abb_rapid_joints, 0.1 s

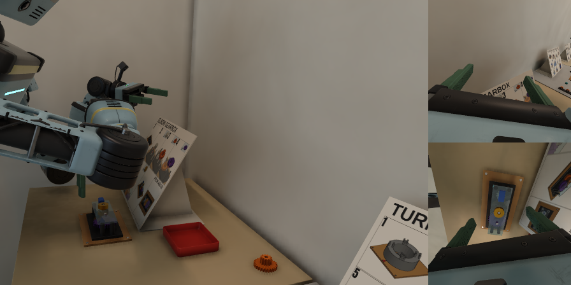R joints 99 5 -83 108 -105 99 160, 355 56 109, 0 1 -100, 86 50 1, 110. L joints 47 18 18 134 59 -75 158, 516 264 348, 84 -53 -6, -54 -82 -18, 110. Torso joints 413. Base. Camera 367 -894 428, 29 94 -19, 96 -28 7
T_ROB_R: MoveAbsJ [98.7,4.8,-83.1,107.7,-105.0,99.5,160.2], vmax, fine, tool0;
T_ROB_R: g_MoveTo 109.5;
T_ROB_L: MoveAbsJ [47.4,18.2,18.0,134.3,58.8,-75.2,158.4], vmax, fine, tool0;
T_ROB_L: g_MoveTo 110.0;
Set_torso [413.4];
Set_base [0.0,0.0,0.0];

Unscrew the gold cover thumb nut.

T_ROB_R: MoveAbsJ [97.9,5.1,-84.4,107.5,-106.4,98.9,159.9], vmax, fine, tool0;
T_ROB_R: g_MoveTo 73.0;
Set_base [-0.1,0.0,0.0];
